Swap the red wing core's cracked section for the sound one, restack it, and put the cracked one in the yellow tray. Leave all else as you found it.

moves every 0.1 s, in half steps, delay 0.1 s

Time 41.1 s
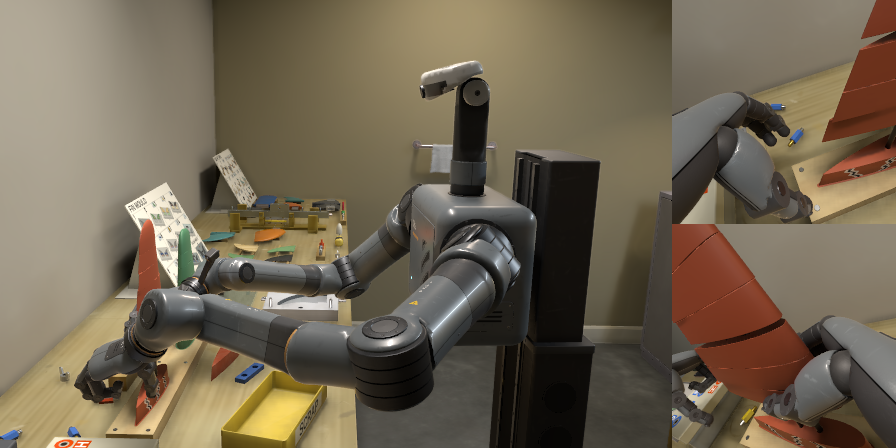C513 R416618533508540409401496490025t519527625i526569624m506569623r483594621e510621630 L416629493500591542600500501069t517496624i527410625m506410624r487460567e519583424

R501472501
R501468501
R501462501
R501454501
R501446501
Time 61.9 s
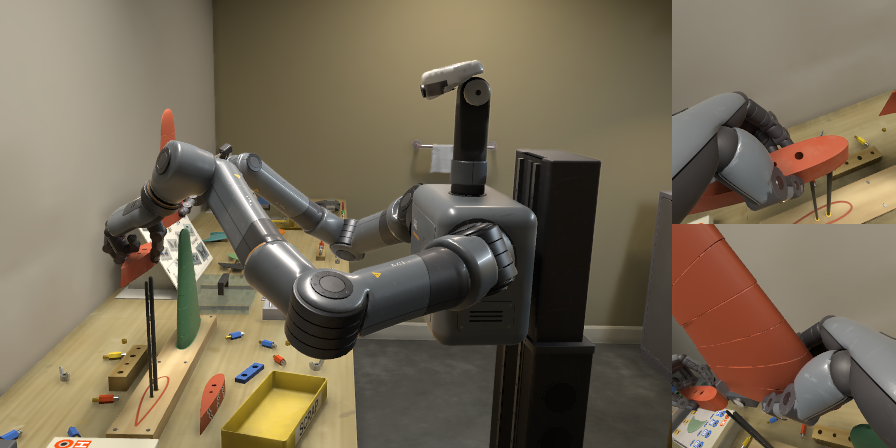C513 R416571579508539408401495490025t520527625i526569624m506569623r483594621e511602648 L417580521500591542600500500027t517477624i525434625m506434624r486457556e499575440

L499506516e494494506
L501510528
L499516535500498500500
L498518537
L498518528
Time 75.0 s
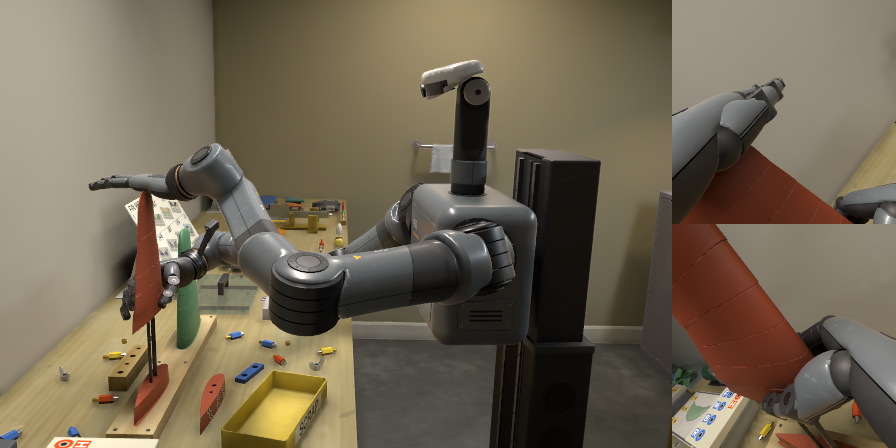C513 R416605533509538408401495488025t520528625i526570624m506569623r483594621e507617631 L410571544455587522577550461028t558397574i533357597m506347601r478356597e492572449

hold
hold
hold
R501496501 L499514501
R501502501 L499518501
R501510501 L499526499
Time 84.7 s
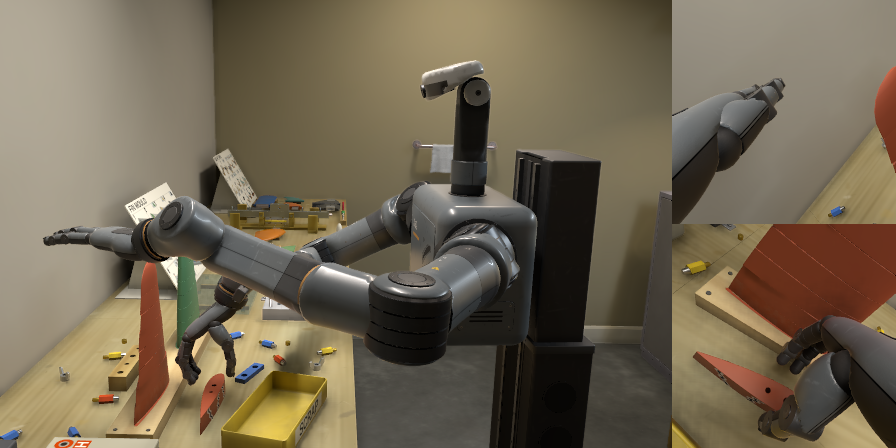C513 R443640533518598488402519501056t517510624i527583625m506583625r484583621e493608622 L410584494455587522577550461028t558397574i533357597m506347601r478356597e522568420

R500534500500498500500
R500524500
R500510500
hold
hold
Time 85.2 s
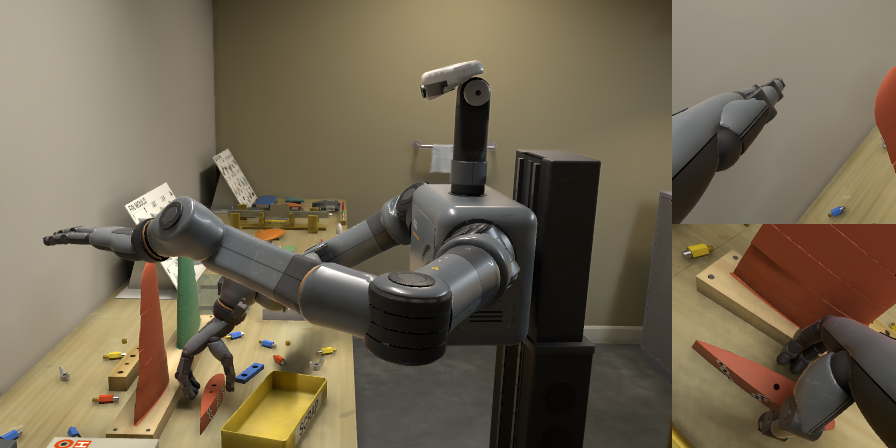C513 R442647533519597488402519500056t517510624i527583625m506583625r484583621e495610622 L410584494455587522577550461028t558397574i533357597m506347601r478356597e522568420

R500504500t500504500i500495500m500495500r500495500
R500508500
R501510499t500504500i500495500m500495500r500495500
R501508499t500504500i500495500m500495500r500495500
R500506500t500504500i500495500m500495500r500495500
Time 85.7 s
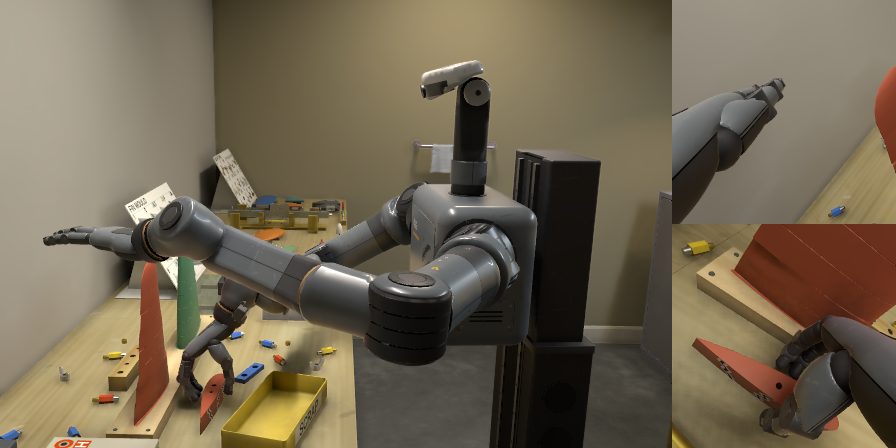C513 R442648533519597488402519500045t517515624i526577625m506577625r485577621e495610622 L410584494455587522577550461028t558397574i533357597m506347601r478356597e522568420

Rt500504500i499495500m500495500r500495500
Rt500504500i499494500m500495500r500495500
Rt500504500i499494500m500495500r500495500
Rt500504500i499494500m500495500r500495500
Rt500505500i499494500m500495500r500495500
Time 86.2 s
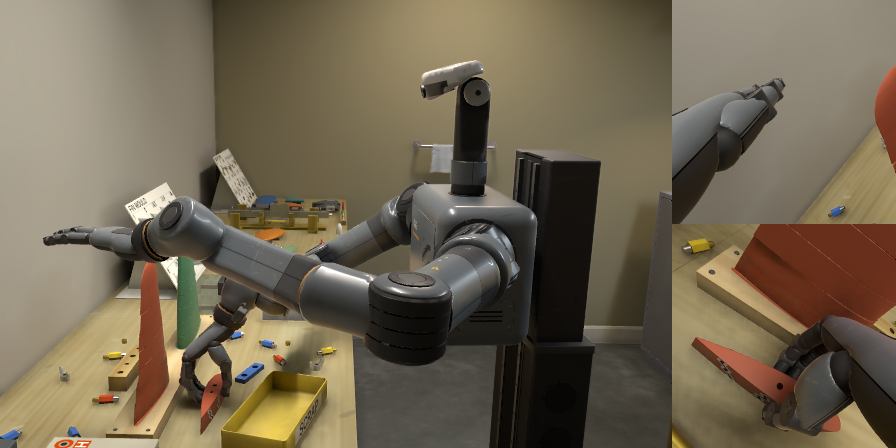C513 R442649533519597488402519500031t517521624i525568625m506569625r485569621e495611622 L410584494455587522577550461028t558397574i533357597m506347601r478356597e522568420

Rt500501500i499494500m500495500r500495500
Rt500505499i500497499m500499499r501494500
Rt501516496i499493497m500498498
Rt502527493i499489496m500496498r500497499
Rt502528492i499486495m500494498r500496499
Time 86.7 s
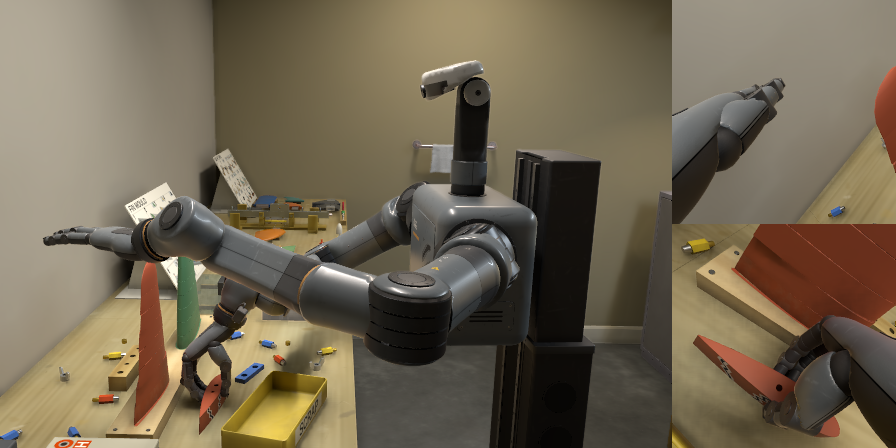C513 R442649533519597488402519500027t518523623i525565625m506567624r486565622e495611622 L410584494455587522577550461028t558397574i533357597m506347601r478356597e522568420

Ri499485495m500493498r500495498
hold
R500498500
R500496500r500496499
R500488500e494490503
R501476501
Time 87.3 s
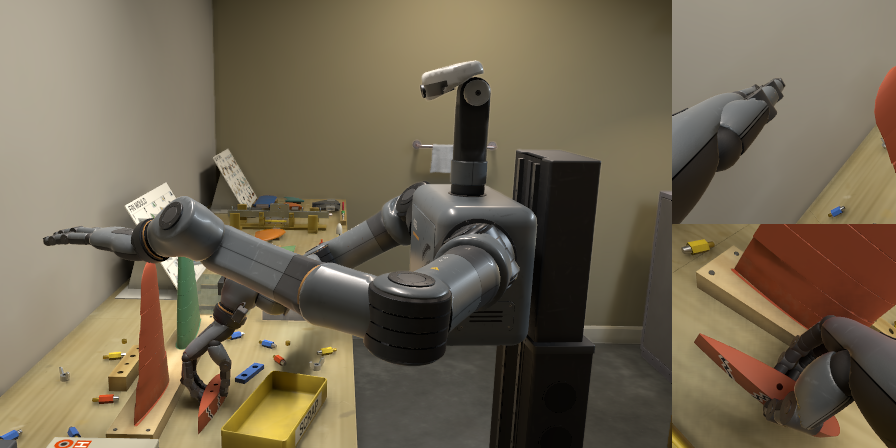C513 R442648533519597488402519500026t518523623i525565625m506566624r486565621e495610622 L410584494455587522577550461028t558397574i533357597m506347601r478356597e522568420

R504458498
R510440496500502500500
R532430489500506500500
R555434483500512500500
R576456476500516500500
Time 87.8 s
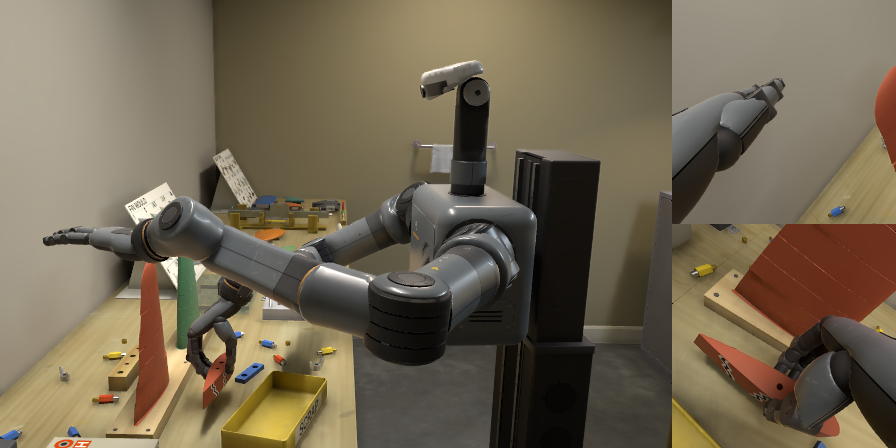C513 R449633531518597487402519504026t518523623i525565625m506566624r486565621e492607620 L410584494455587522577550461028t558397574i533357597m506347601r478356597e522568420

R590478470500518500500e494508472
R595492467501518499500e482490475
R594498468501518499500e473468477
R583500474501516499500e470460477
R570500479501514499500e473462474
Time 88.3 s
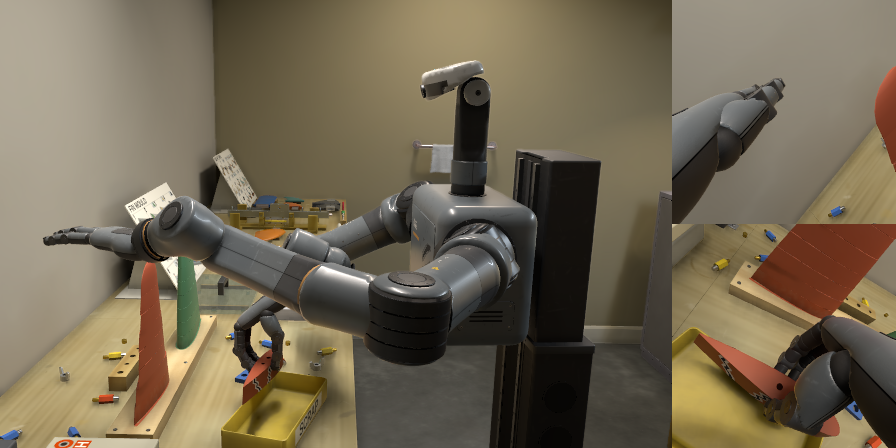C513 R472630523515597484404519520026t518523623i525565625m506566624r486565621e487603614 L410584494455587522577550461028t558397574i533357597m506347601r478356597e522568420

R549502483500510500500e480474478
R529502489499506499500e488484486
Re494490494
R503500500t501526492r500495498
hold
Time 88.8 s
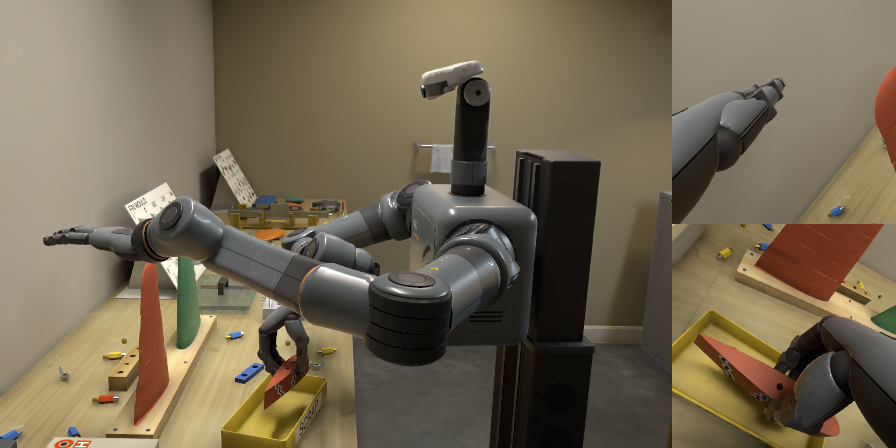C513 R480630520515597483405519525026t518523623i525565625m506566624r486565621e484599611 L410584494455587522577550461028t558397574i533357597m506347601r478356597e522568420

hold
R496504502501498501500
R492514503503494503500e495482509
R489530503503492503500e492472517
R486546503502490504500e498482517
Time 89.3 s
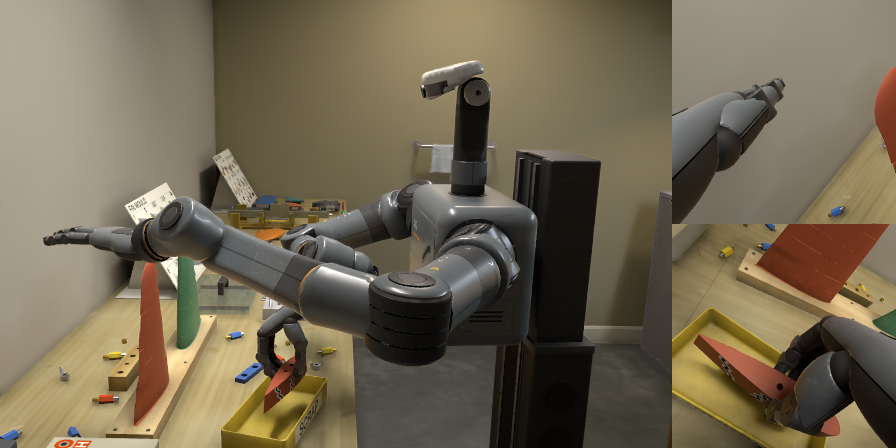C513 R478634521514598485404517522026t517523623i525565625m506566624r486565621e483596612 L410584494455587522577550461028t558397574i533357597m506347601r478356597e522568420

R490554502
R497554500
R501544501
R501530501
R500520500
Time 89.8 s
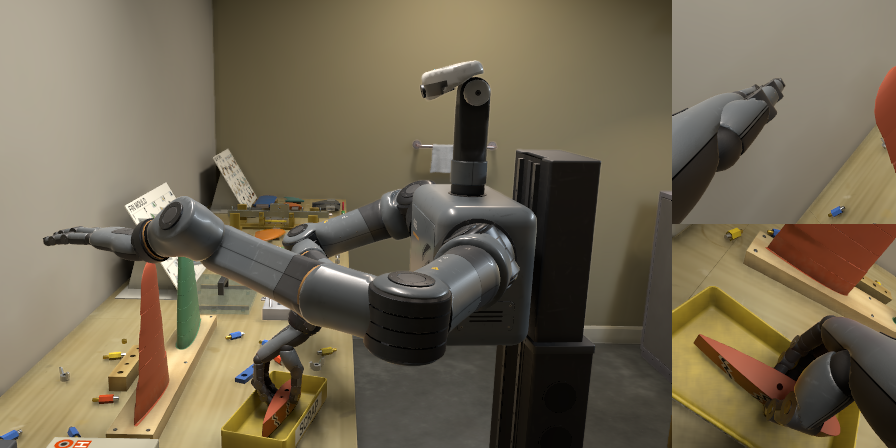C513 R477646521513598486403516519026t517523623i525565625m506566624r486565621e485598614 L410584494455587522577550461028t558397574i533357597m506347601r478356597e522568420

R500516500
R500514500
R500512500
hold
hold
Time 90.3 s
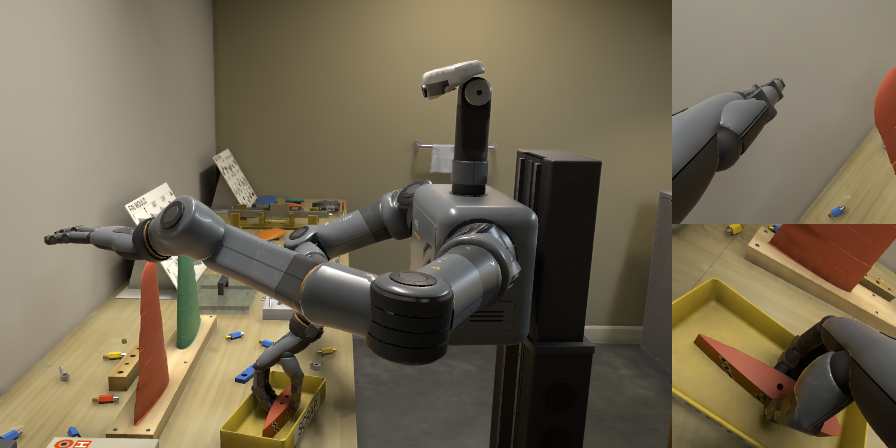C513 R477648521512598485403515519026t517523623i525565625m506566624r486565621e485599614 L411584494455587522577550461028t558397574i533357597m506347601r478356597e522568420

Rt501520495i499489497m500496499r500497499
Rt500507499i500496499m500499500r500499500
R500508500t500499500i500501500m500501500r500501500
R500506500t500499500i500501500m500501500r500501500
R500498500t500499500i500502500m500502500r500502500
R499488501t500499500i500503500m500503500r500503500
R499466501t500496500i501507500m500507500r499507500e493482502
R500446500t500492500i501511500m500511500r499511500
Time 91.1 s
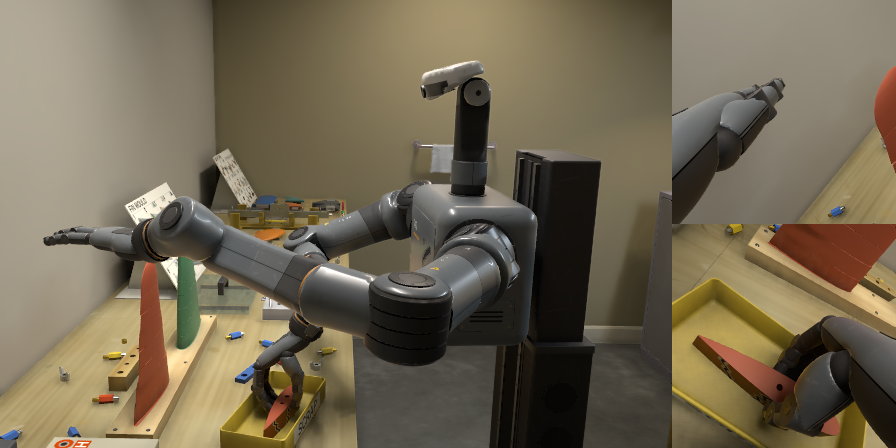C513 R477647521513598486403516519032t517520624i525569625m506569624r486568621e485598614 L410584494455587522577550461028t558397574i533357597m506347601r478356597e522568420

R500428500t500495500r499510500
R500420500e487468493
R500426500m500501500e480446495
R500438500e479430496
R500456500e484442499
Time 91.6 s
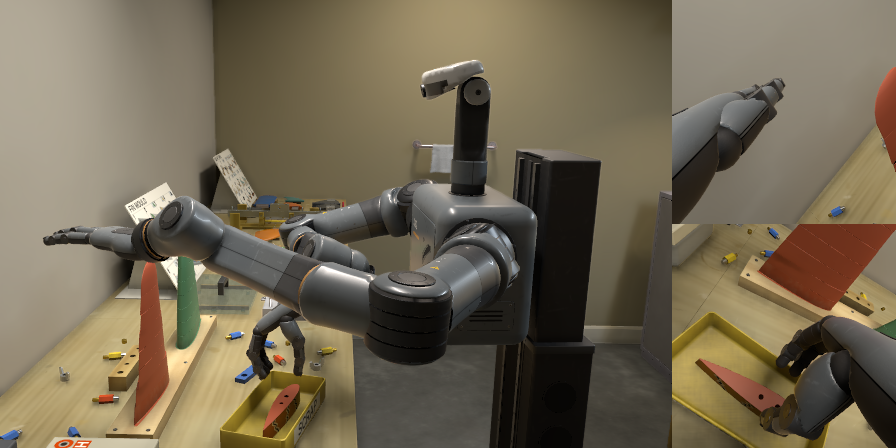C513 R477628521513598485403516519048t517514624i526579625m506579624r485579621e480586613 L410584494455587522577550461028t558397574i533357597m506347601r478356597e522568420

R500472500e492460500
hold
hold
R500500500
hold
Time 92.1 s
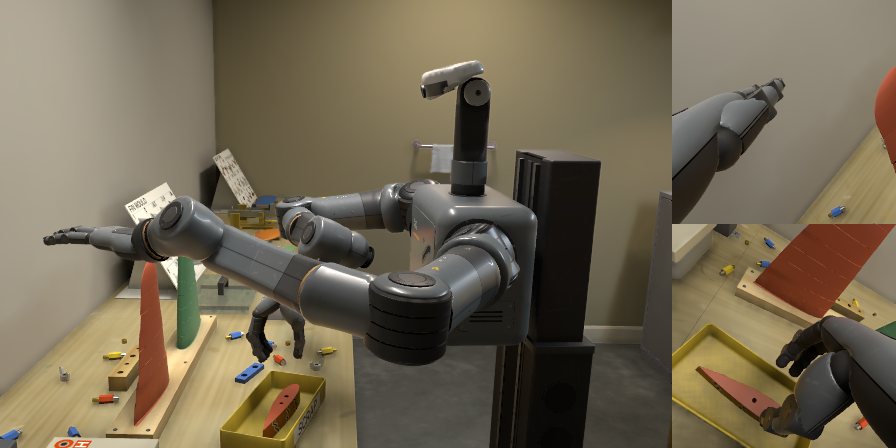C513 R477623521513598485403516519048t517514624i526579625m506579624r485579621e479581613 L410584494455587522577550461028t558397574i533357597m506347601r478356597e522568420

hold
hold
hold
hold
hold
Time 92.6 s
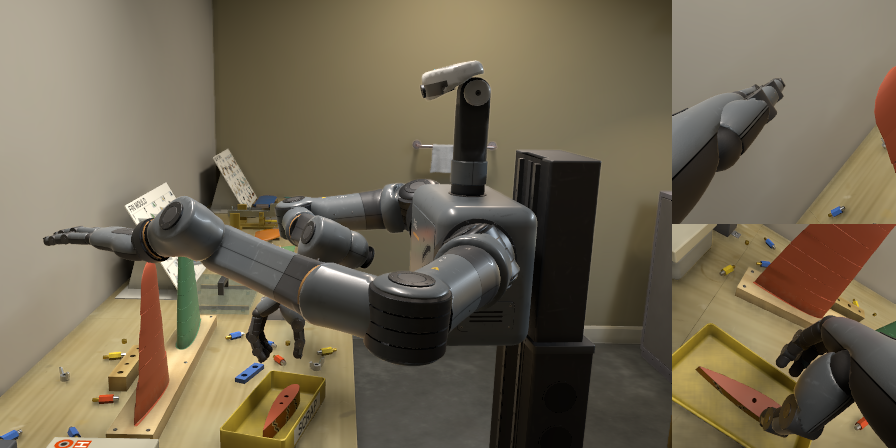C513 R477623521513598485403516519048t517514624i526579625m506579624r485579621e479581613 L410584494455587522577550461028t558397574i533357597m506347601r478356597e522568420

hold
hold
hold
hold
hold
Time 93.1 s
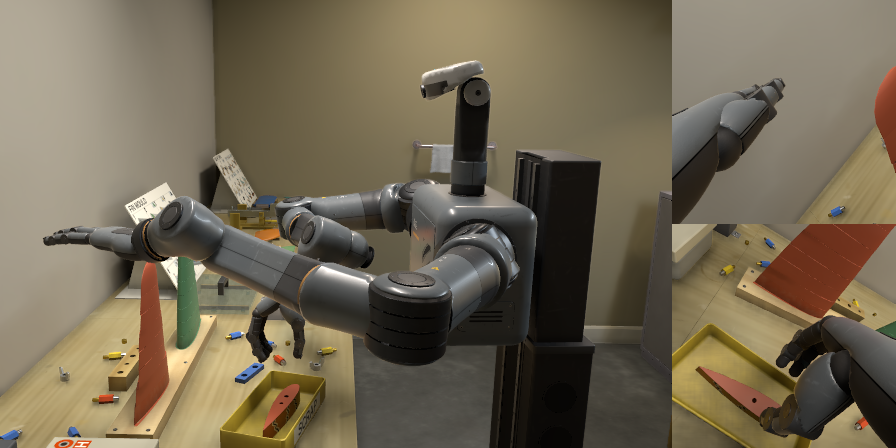C513 R477623521513598485403516519048t517514624i526579625m506579624r485579621e479581613 L410584494455587522577550461028t558397574i533357597m506347601r478356597e522568420

done
